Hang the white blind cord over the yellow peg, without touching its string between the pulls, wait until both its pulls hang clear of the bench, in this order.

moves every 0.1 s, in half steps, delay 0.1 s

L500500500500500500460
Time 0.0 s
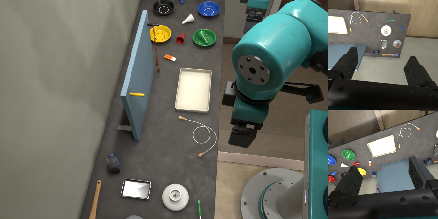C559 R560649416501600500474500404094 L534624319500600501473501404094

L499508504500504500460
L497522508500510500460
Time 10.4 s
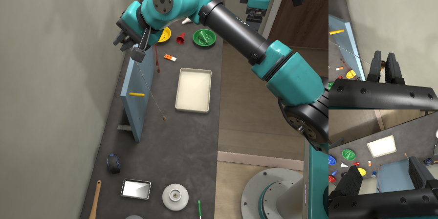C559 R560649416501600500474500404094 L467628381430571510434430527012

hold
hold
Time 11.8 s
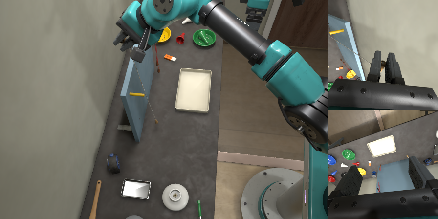C559 R560649416501600500474500404094 L467628381430571510434430527012

hold
hold
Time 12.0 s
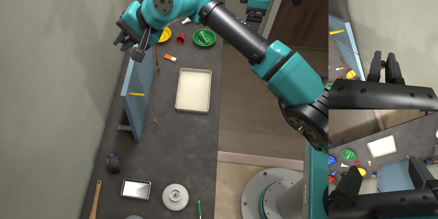C559 R560649416501600500474500404094 L467628381430571510434430527012

hold
hold
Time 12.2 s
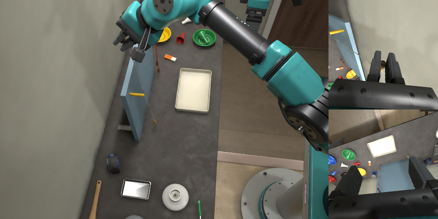C559 R560649416501600500474500404094 L467628381430571510434430527012

hold
hold
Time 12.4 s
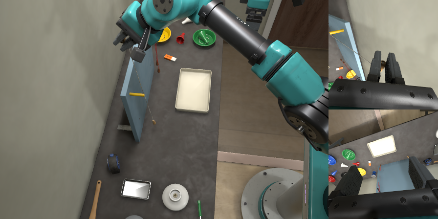C559 R560649416501600500474500404094 L467628381430571510434430527012

hold
hold
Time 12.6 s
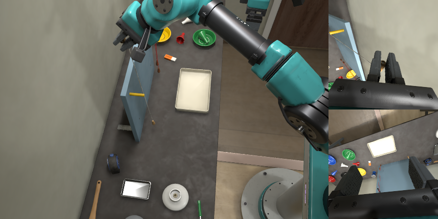C559 R560649416501600500474500404094 L467628381430571510434430527012

hold
hold
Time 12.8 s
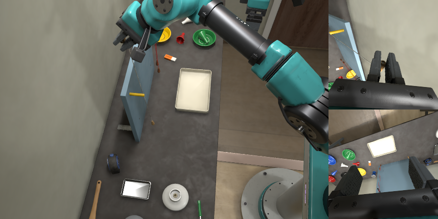C559 R560649416501600500474500404094 L467628381430571510434430527012

hold
hold
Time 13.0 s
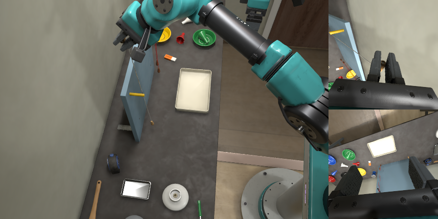C559 R560649416501600500474500404094 L467628381430571510434430527012

hold
hold
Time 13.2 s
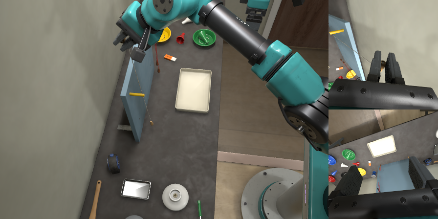C559 R560649416501600500474500404094 L467628381430571510434430527012

hold
hold
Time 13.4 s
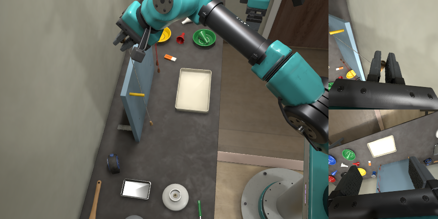C559 R560649416501600500474500404094 L467628381430571510434430527012

hold
hold
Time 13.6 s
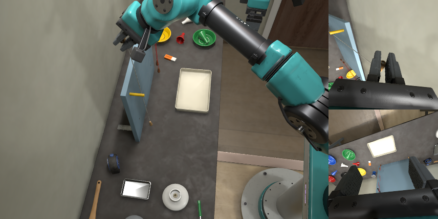C559 R560649416501600500474500404094 L467628381430571510434430527012

hold
hold
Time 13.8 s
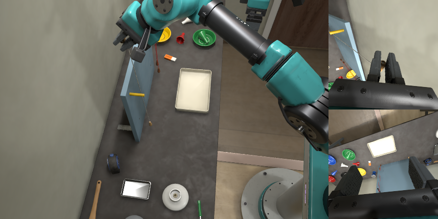C559 R560649416501600500474500404094 L467628381430571510434430527012

hold
hold
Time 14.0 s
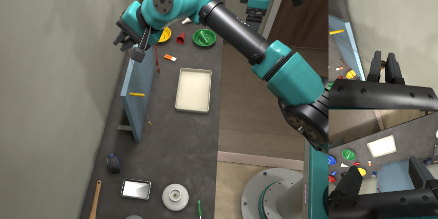C559 R560649416501600500474500404094 L467628381430571510434430527012

hold
hold
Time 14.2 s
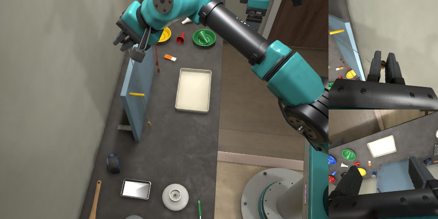C559 R560649416501600500474500404094 L467628381430571510434430527012

hold
hold
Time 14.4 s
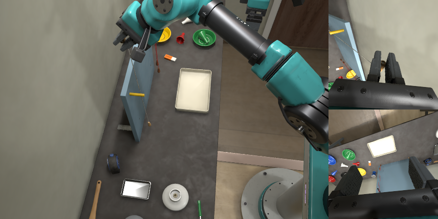C559 R560649416501600500474500404094 L467628381430571510434430527012

hold
hold
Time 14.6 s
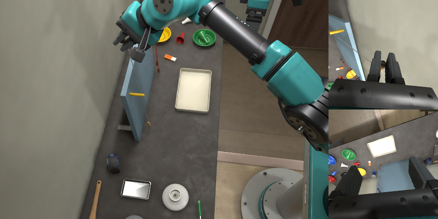C559 R560649416501600500474500404094 L467628381430571510434430527012

hold
hold
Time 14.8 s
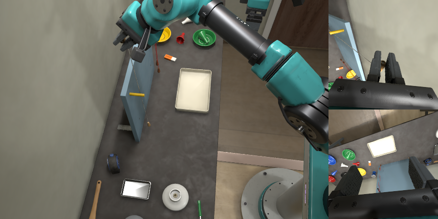C559 R560649416501600500474500404094 L467628381430571510434430527012

hold
hold
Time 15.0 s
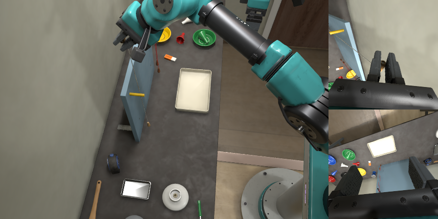C559 R560649416501600500474500404094 L467628381430571510434430527012

hold
hold
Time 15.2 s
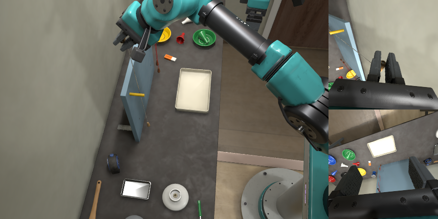C559 R560649416501600500474500404094 L467628381430571510434430527012

hold
hold
hold
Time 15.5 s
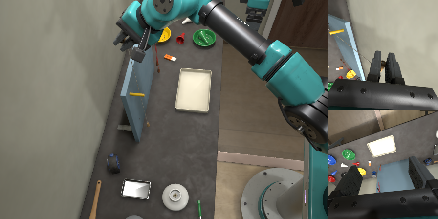C559 R560649416501600500474500404094 L467628381430571510434430527012

hold
hold
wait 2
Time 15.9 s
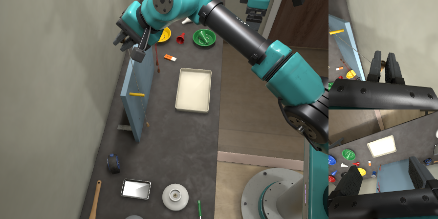C559 R560649416501600500474500404094 L467628381430571510434430527012

hold
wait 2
L499500496
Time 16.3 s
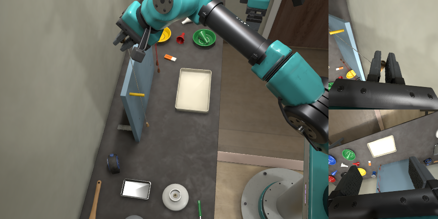C559 R560649416501600500474500404094 L467628381430571510434430527012

L497500489503496500500
L499500476504492499500
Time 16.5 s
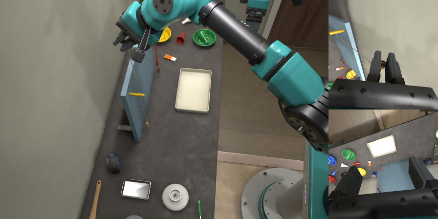C559 R560649416501600500474500404094 L466628380430571510434430527012

L499502467504488499500
L498502452507484499500
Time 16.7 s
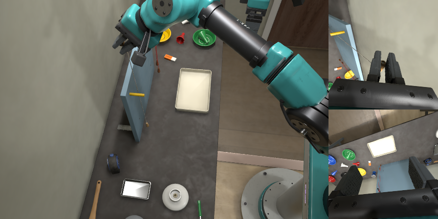C559 R560649416501600500474500404094 L466628377430571509432430523012

L497506442511480497500
L497512431514476497500
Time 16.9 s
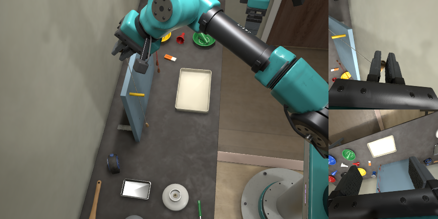C559 R560649416501600500474500404094 L466628371430571506431430516012

L497520419514472497500
L496526412516470496500
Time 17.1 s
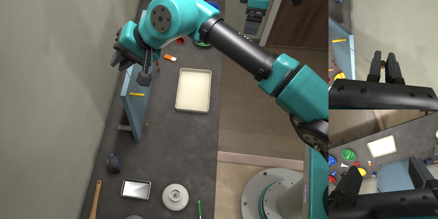C559 R560649416501600500474500404094 L466630363430571504429430505012

L494536411517468497500
L496548409518466499500
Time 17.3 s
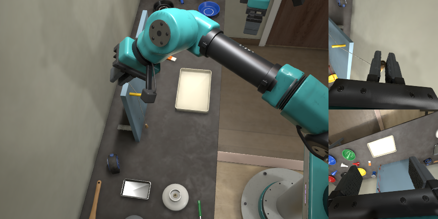C559 R560649416501600500474500404094 L465633354431572500428431493012

L497554414518468499500
L496564415520468498500
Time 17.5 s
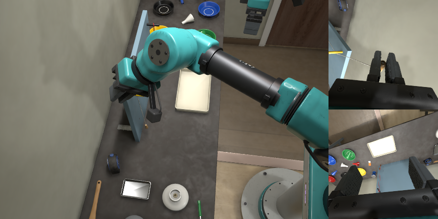C559 R560649416501600500474500404094 L464639344431572496430432479012

L497570422520468498500
L497580431518468499500
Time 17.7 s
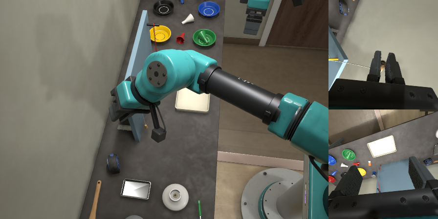C559 R560649416501600500474500404094 L464646335432573494432435465012

L498590435518468499500
L500594445518470499500
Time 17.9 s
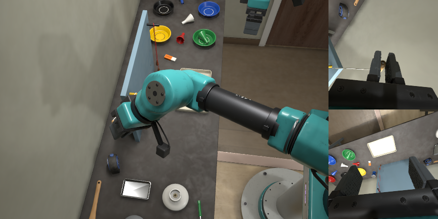C559 R560649416501600500474500404094 L464655328434574491437438453012

L501600452520470500500
L501604463520472500500
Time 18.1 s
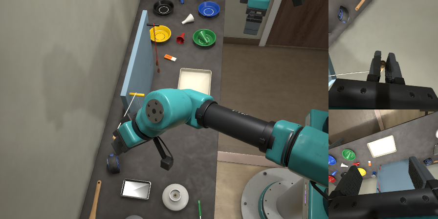C559 R560649416501600500474500404094 L463666322435575488443442442012

L500608472520476500500
L502610484518478502500
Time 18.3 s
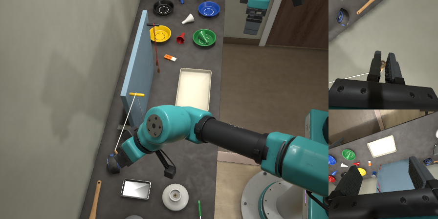C559 R560649416501600500474500404094 L463677318436576487450446432012

L504610493518478502500
L504610504520480500500
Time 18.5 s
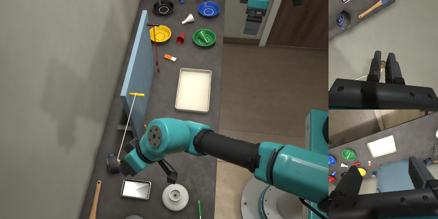C559 R560649416501600500474500404094 L464689317437576487456451425012

L504608513518482499500
L505608523517482500500
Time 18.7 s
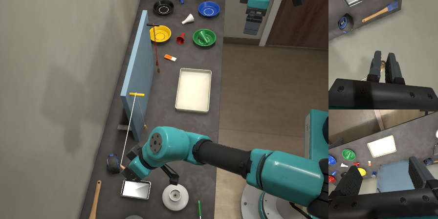C559 R560649416501600500474500404094 L464701318438577488462457418012

L507606533518484502500
L508600543520488500500
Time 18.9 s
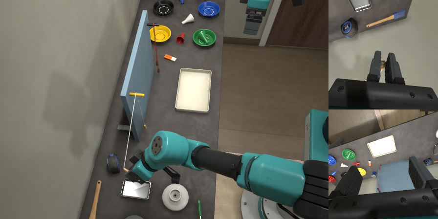C559 R560649416501600500474500404094 L464713321438578489468462413012

L509600550518488499500
L510594560518488499500
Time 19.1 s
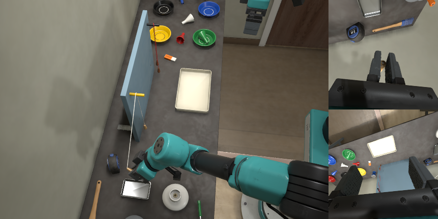C559 R560649416501600500474500404094 L465724325439579492472468409012

L512584567518490499500
L513580577518492499500
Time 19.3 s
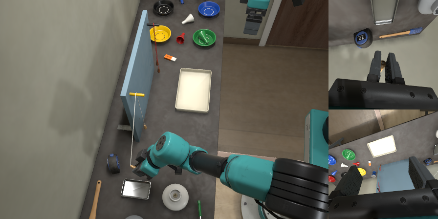C559 R560649416501600500474500404094 L466734332439579494476474406012

L511572584518492499500
L513566591517492497500
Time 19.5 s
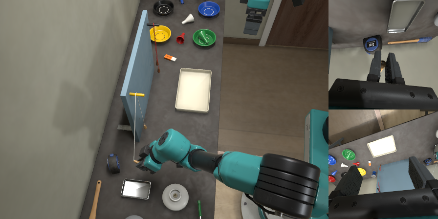C559 R560649416501600500474500404094 L468742341440580497479481404012

L514558595517494497500
L514544592517496497500
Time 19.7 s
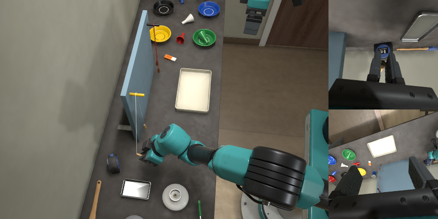C559 R560649416501600500474500404094 L469749351441581501482487403012

L513534585514496497500
L512522572511496497500
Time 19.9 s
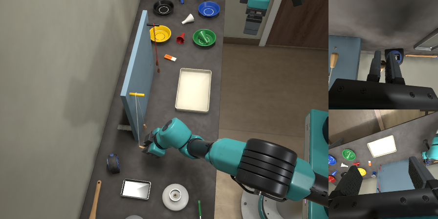C559 R560649416501600500474500404094 L471753361442581505483493402012

L509514558509496497500
L506506541506498497500
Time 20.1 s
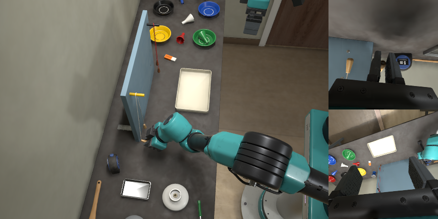C559 R560649416501600500474500404094 L472756368442581507485497401012

L502504523504500499500
L501502510
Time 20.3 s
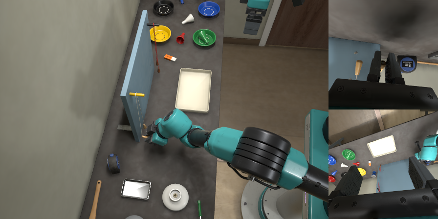C559 R560649416501600500474500404094 L472756372443582508485499401012

hold
hold
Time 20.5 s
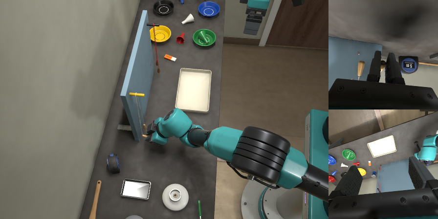C559 R560649416501600500474500404094 L472756373443582508485500401012

hold
L500500500500500500519
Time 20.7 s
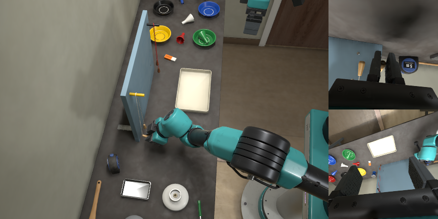C559 R560649416501600500474500404094 L472756373443582509485500401012

hold
hold
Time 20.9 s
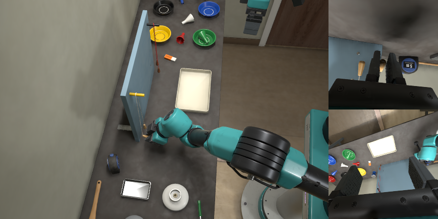C559 R560649416501600500474500404094 L472756373443582509485500401019

hold
hold
